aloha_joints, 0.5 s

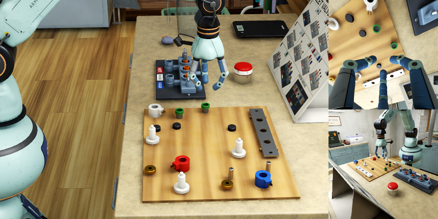R joints 9 32 85 2 56 -26, 544 -82 991, 0 1 -100, 96 27 1, 36, tips 0 -26 147, 22 13 146, -23 13 147. Torso joints 287. Base. Camera 8 -1347 1697, 27 82 -50, 95 -32 -2
[0.153, 0.550, 1.484, 0.033, 0.982, -0.448, 0.25, 0.000, -0.026, 0.147, 0.022, 0.013, 0.146, -0.023, 0.013, 0.147, 0.287, 0.000, 0.000, 0.000]

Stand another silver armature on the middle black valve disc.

[0.407, 0.589, 1.428, 0.060, 1.006, -0.491, 0.25, 0.000, -0.026, 0.146, 0.023, 0.013, 0.146, -0.022, 0.013, 0.147, 0.287, 0.000, 0.000, 0.000]
